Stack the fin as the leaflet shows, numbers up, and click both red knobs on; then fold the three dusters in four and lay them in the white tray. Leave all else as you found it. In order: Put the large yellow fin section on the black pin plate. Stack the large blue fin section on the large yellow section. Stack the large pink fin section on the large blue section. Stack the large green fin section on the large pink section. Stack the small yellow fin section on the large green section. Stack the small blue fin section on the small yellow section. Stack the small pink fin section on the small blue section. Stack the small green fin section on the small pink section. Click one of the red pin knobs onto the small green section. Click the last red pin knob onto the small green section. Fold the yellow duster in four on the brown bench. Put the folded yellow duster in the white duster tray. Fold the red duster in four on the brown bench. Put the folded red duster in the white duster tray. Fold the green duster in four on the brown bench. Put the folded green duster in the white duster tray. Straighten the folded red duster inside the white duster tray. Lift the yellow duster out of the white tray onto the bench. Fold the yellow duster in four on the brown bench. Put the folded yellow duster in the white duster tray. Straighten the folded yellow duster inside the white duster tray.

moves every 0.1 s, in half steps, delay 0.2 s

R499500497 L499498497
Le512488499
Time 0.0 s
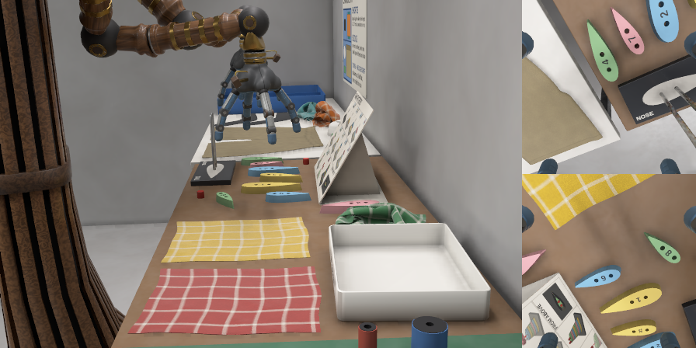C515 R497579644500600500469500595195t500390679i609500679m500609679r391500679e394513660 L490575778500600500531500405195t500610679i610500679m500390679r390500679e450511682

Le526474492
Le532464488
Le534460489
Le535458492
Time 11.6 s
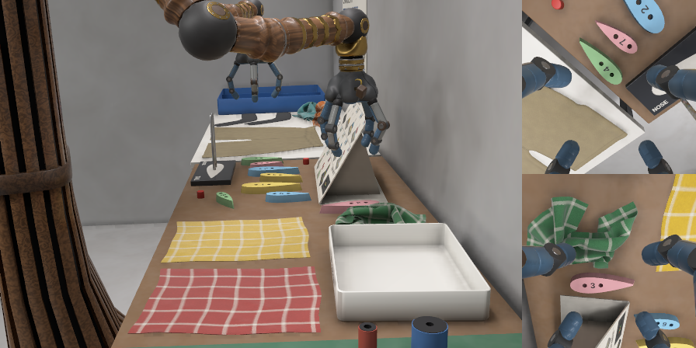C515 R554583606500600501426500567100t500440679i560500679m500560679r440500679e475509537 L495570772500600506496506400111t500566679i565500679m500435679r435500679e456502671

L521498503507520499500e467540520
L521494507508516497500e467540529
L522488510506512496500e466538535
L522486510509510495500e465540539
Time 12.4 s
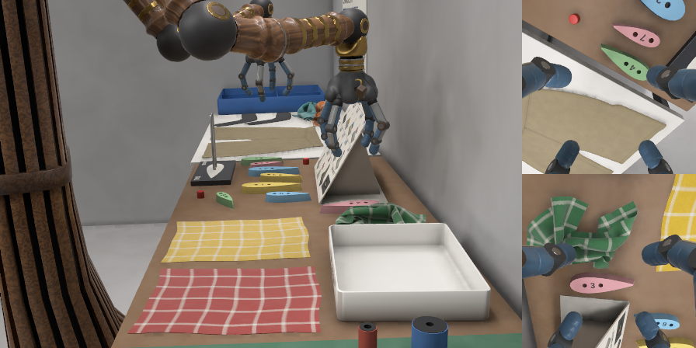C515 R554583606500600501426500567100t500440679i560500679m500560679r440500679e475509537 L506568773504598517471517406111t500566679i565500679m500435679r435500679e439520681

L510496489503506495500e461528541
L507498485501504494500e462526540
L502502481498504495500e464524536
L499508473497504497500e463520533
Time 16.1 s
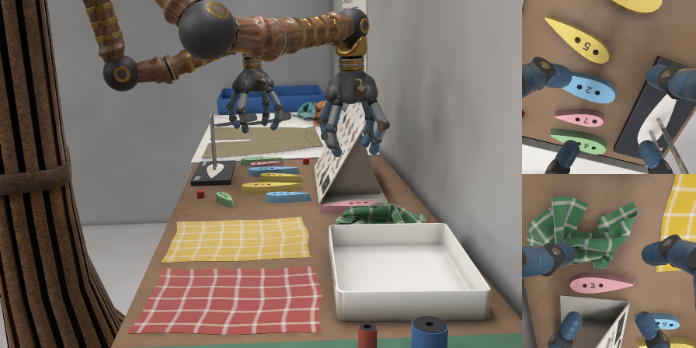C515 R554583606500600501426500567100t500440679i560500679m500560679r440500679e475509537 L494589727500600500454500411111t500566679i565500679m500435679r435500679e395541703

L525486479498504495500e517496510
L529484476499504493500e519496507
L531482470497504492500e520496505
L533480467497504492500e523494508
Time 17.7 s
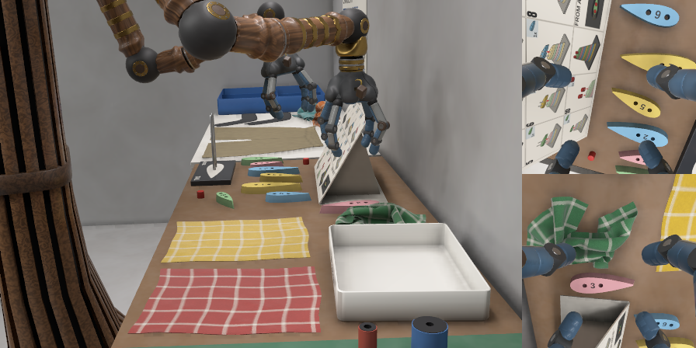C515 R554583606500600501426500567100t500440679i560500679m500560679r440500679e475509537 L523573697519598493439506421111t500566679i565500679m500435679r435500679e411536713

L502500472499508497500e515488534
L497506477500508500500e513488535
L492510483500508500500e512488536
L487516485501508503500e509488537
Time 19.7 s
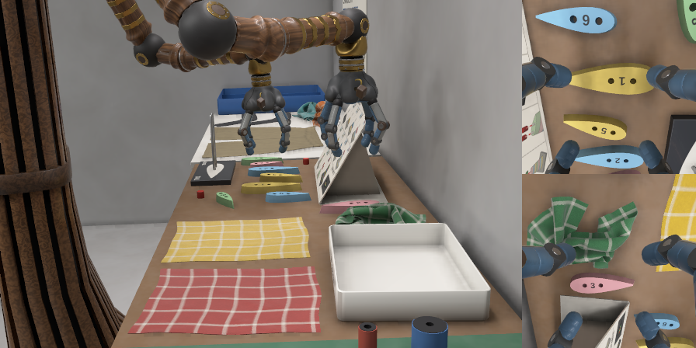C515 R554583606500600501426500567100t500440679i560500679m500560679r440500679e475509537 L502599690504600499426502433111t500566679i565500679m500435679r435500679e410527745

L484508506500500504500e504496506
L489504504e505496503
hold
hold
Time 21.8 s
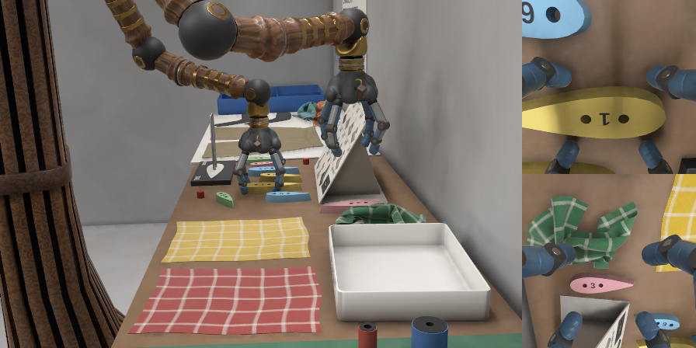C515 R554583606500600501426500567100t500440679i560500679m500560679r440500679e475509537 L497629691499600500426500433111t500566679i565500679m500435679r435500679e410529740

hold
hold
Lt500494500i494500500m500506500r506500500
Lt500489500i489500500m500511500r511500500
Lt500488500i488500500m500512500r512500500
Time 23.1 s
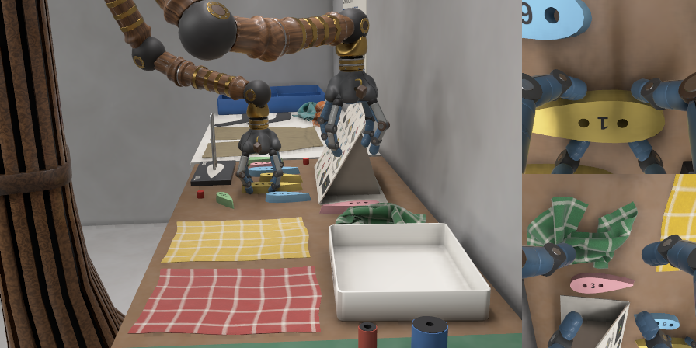C515 R554583606500600501426500567100t500440679i560500679m500560679r440500679e475509537 L497630691500600500426500433070t500545678i545501678m499455678r454499678e410529740

Lt500488496i483496494m504517494r520505493
Li483495494
Lr520506493
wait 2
Li483494494m505517494r520507492
L497498501
hold
L497496501t500488495i483493494m506516494r520508492
hold
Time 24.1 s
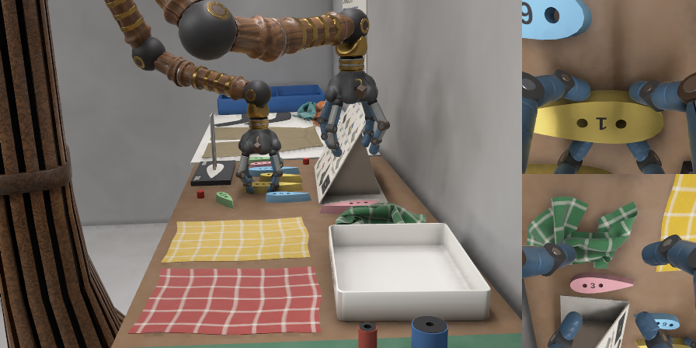C515 R554583606500600501426500567100t500440679i560500679m500560679r440500679e475509537 L497630691500600500426500433066t500543678i543503677m498458677r456498678e410529740

hold
Li483492494m507516494r520509492
hold
L497492501
L497484501i483491494m508516494r520510492
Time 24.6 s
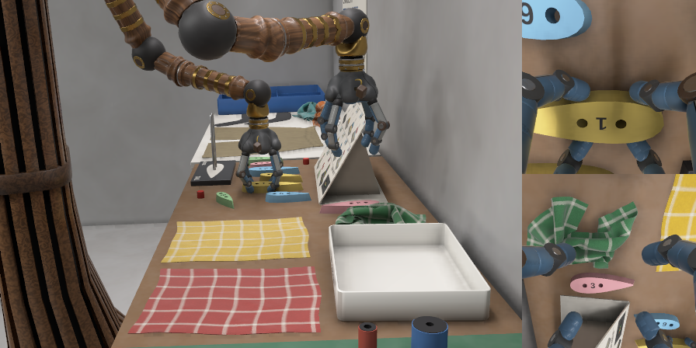C515 R554583606500600501426500567100t500440679i560500679m500560679r440500679e475509537 L497630691500600500426500433066t500543678i543502677m498457677r456498678e410529740

L497472501
L497460503e502492514
L496448505500504500500e503488523
L494440508500510500500i483490494m509516494r520511492e503488528
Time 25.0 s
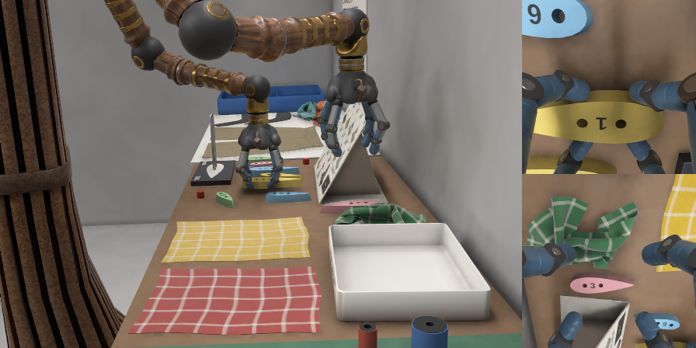C515 R554583606500600501426500567100t500440679i560500679m500560679r440500679e475509537 L497625691500600500426500433066t500543678i543502677m498457677r456499678e409529741

L491436514500520500500e504484535
L488434516500526500500e506478540
L486434520500528500500m510516494r520512492e507472543
L486436520499530502500
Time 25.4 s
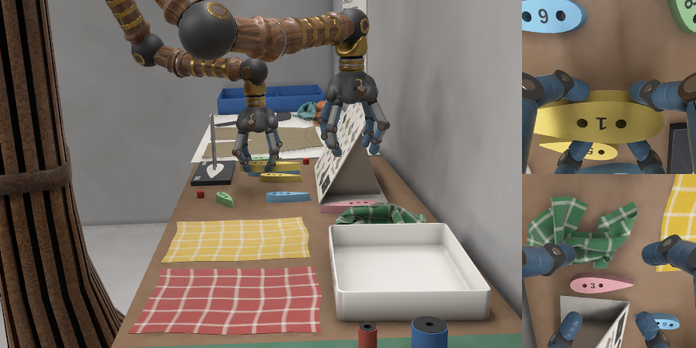C515 R554583606500600501426500567100t500440679i560500679m500560679r440500679e475509537 L496612692501600500419501442066t500543678i543502677m498457677r456499678e408527747

L485436522499532502500
L485438522499532502500
L483444527501530503500
L479452532502530501500i483489493m511516494r520513492
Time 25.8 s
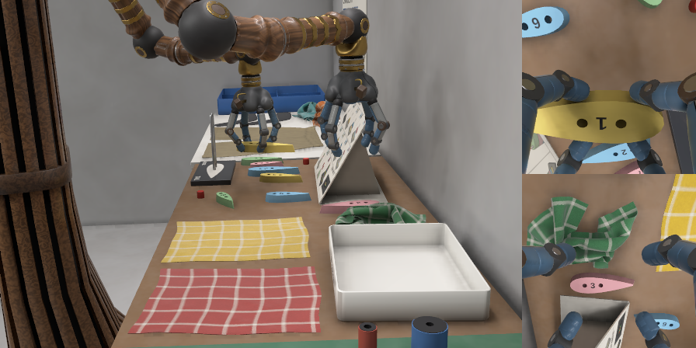C515 R554583606500600501426500567100t500440679i560500679m500560679r440500679e475509537 L493598697501600500407501462066t500543678i543502677m498458677r456499678e408521757

L473460534500532500500e494464550
L471464539499530502500e492462551
L470466541499530502500
L470466541499530502500
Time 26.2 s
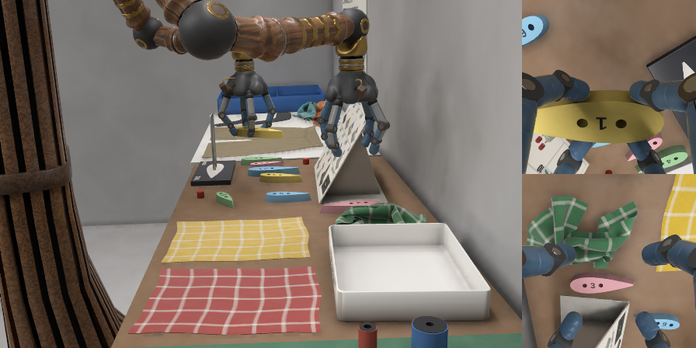C515 R554583606500600501426500567100t500440679i560500679m500560679r440500679e475509537 L488587704501600500401501486066t500543678i543502677m498458677r456499678e406514768

L470466541499530502500i483488494m512516494
L471464539501530503500
L471466539501530503500
L471466539500530500500
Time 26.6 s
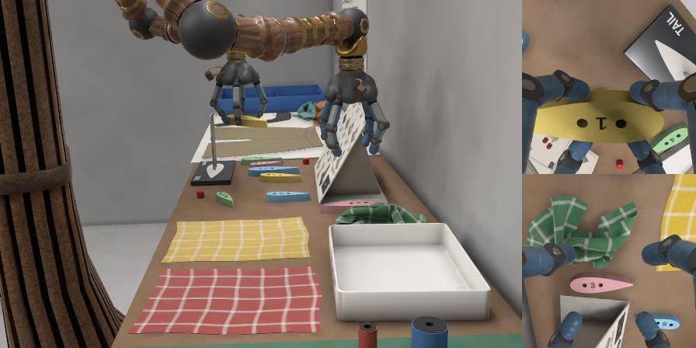C515 R554583606500600501426500567100t500440679i560500679m500560679r440500679e475509537 L482580713501600499400501509066t500543678i543501677m498457677r456499678e401506779

L471466539500530500500
L468468540499530502500t499487495i483487493m513516494
L467474547499530502500
L464480554499528502500e466450540
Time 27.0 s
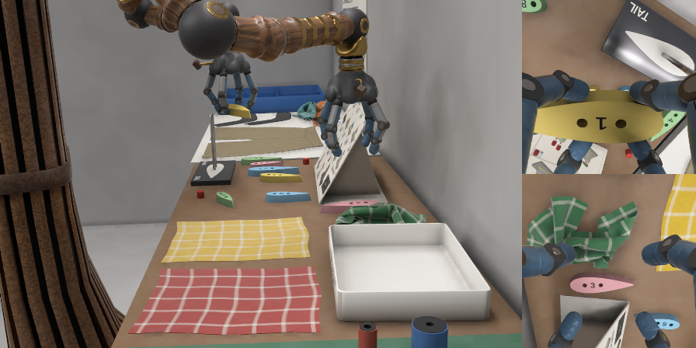C515 R554583606500600501426500567100t500440679i560500679m500560679r440500679e475509537 L476572722501600500405501532066t500543678i543501678m498457677r456499678e396496788

L461490561500526500500e459450536
L459498565500524500500e452454533
L459502569499524502500
L459502569499524502500
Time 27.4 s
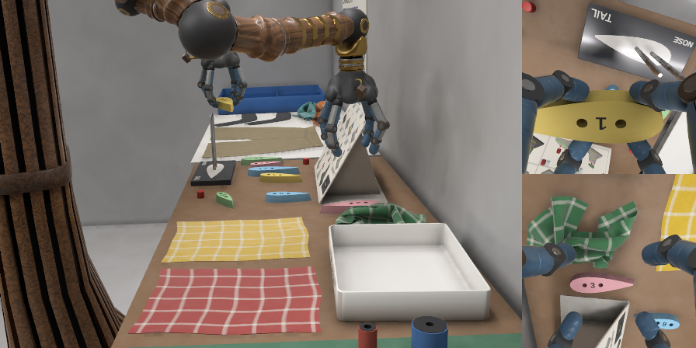C515 R554583606500600501426500567100t500440679i560500679m500560679r440500679e475509537 L468569734501600499415501552066t500543678i543501678m498457677r456499678e387486797

L463504562500522500500
L467508553500518500500
L473512538502512501500
L482516525502508501500
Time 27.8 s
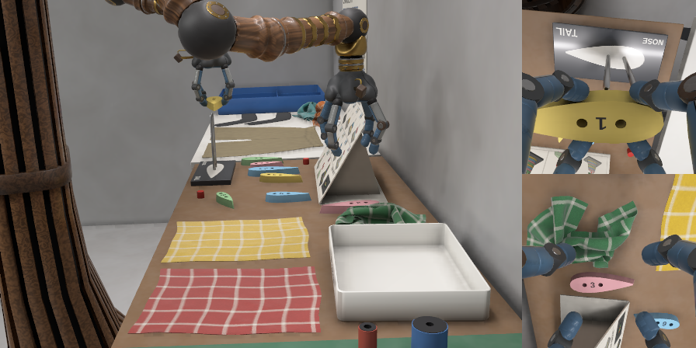C515 R554582606500600500426500567100t500440679i560500679m500560679r440500679e475509537 L460570749500600499425501567066t500543678i543501678m498457677r456499678e375476803

L493514510
L497512501
hold
hold
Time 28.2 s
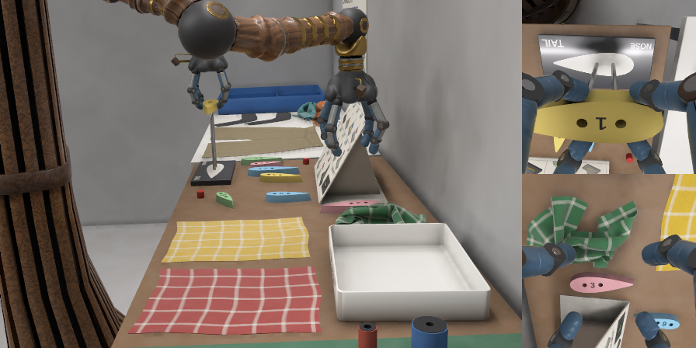C515 R554582606500600500426500567100t500440679i560500679m500560679r440500679e475509537 L457574754500600499429500570066t500543678i543501678m498457677r456499678e370473804

hold
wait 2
L499500497
L500500496500502500500
hold
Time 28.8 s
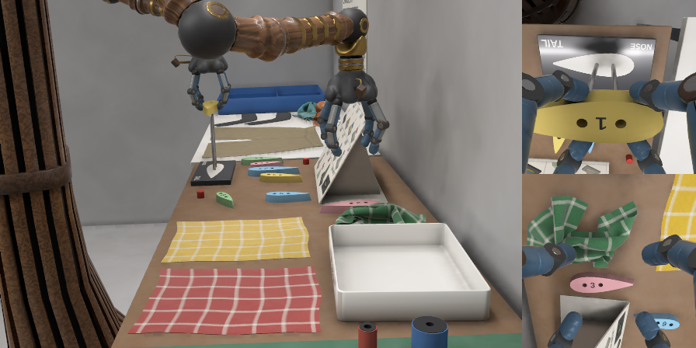C515 R554582606500600500426500567100t500440679i560500679m500560679r440500679e475509537 L457575754500600500429500570066t500543678i543501678m498457677r456499678e370474804

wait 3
L498500499
L498504499
L498508499t499488495
L499510497
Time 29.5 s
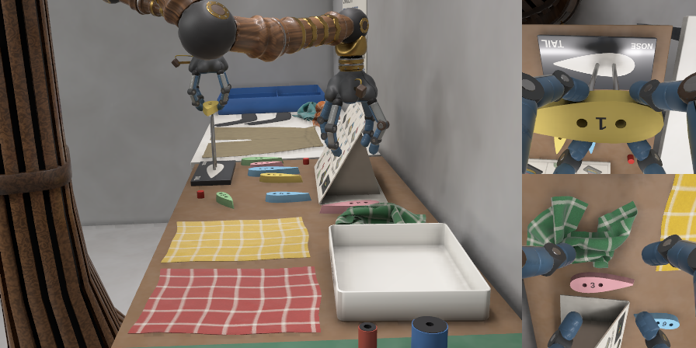C515 R554582606500600500426500567100t500440679i560500679m500560679r440500679e475509537 L457575754500600499430500571066t500543678i543501678m498457677r456499678e370474804

L499510497
L498508499
L498508499
L496510498
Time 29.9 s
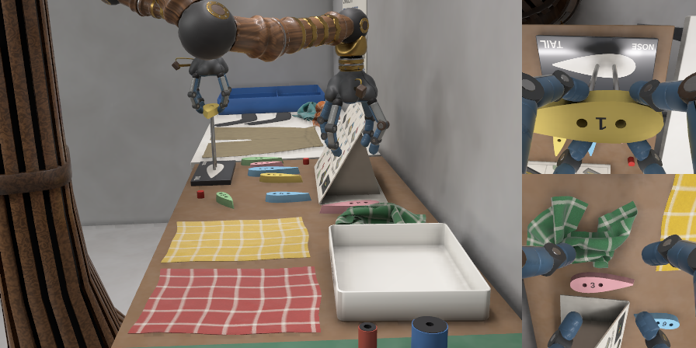C515 R554583606500600500426500567100t500440679i560500679m500560679r440500679e475509537 L457577754500600499430500571066t500543677i543501678m498457677r456499678e371475803

L496510498t499488496
L498510499
L498510499
L498510499t499488495
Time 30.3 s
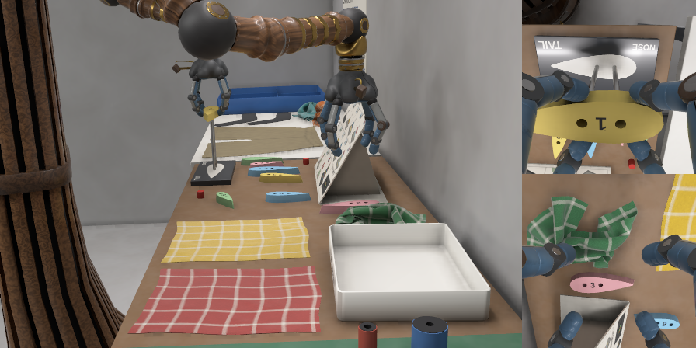C515 R554582606500600500426500567100t500440679i560500679m500560679r440500679e475509537 L457580754500600499430500571066t500543677i543501678m498457678r456499678e371476803

L498510499t499488495
L498508499t499488495
L498508499t499488496m514517493
L498510499
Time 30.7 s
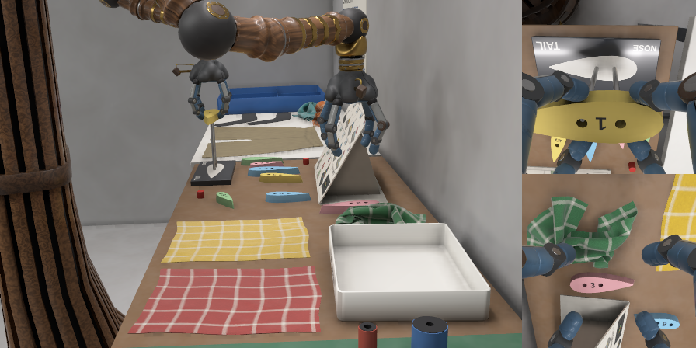C515 R554583606500600500426500567100t500440679i560500679m500560679r440500679e475509537 L457582754500600499430500571066t500543677i543501678m498457678r456499678e371478802

L498510499t499488496
L498510499t499488495i482487493
L498510499t499488495
L498508499t499488495
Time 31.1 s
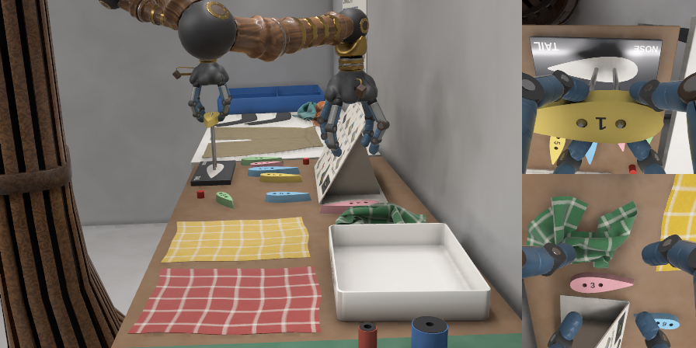C515 R554583606500600500426500567100t500440679i560500679m500560679r440500679e475509537 L457585754500600499430500571066t500543678i543501678m498457677r456499678e371479802

L498508499t499488496
L498510499t499488496
L496510498t499488496
L498510499t499488495
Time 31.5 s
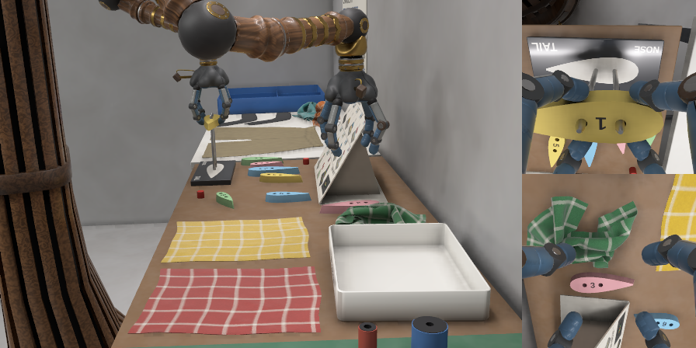C515 R554583606500600500426500567100t500440679i560500679m500560679r440500679e475509537 L457587754500600499430500571066t500543678i543501678m498457678r456499678e371480801

L498510499t499488495
L498510499t499488495
L498508499t499488496
L498508499t499488496
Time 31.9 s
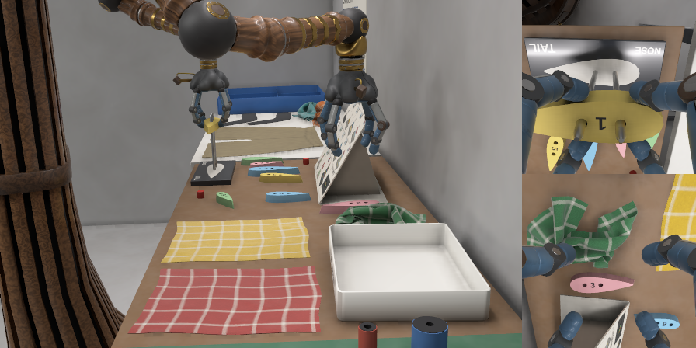C515 R554583606500600500426500567100t500440679i560500679m500560679r440500679e475509537 L457590754500600499430500571066t500543678i543501678m498457678r456499678e371482800

L498510499t499488496
L498510499t499488495
L498510499t499488495
L498510499t499488495
